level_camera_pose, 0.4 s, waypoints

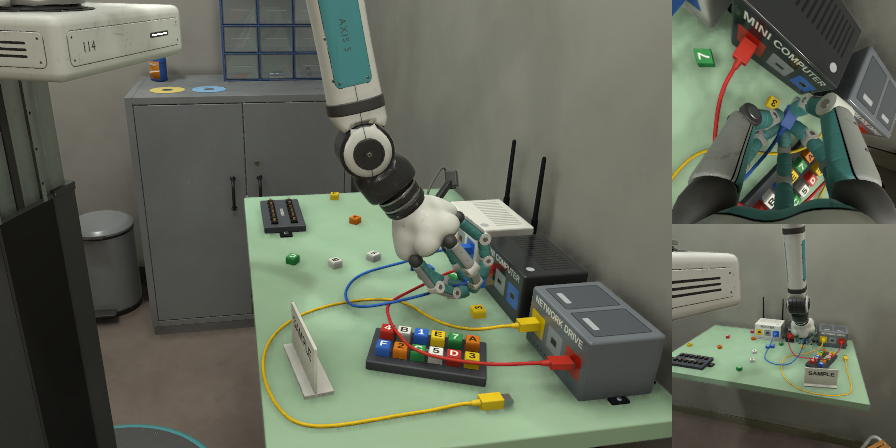R 193 408 760, 61 79 2, -10 10 -99, 11, tips 0 -14 146, 25 -9 145, 8 12 145, -7 10 145, -12 -4 145. Base. Camera 472, 0 39 92, 100 -1 0
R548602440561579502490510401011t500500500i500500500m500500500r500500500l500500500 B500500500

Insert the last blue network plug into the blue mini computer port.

R552609439568572511494521402000t500511494i487505494m491487491r509488491l513505492
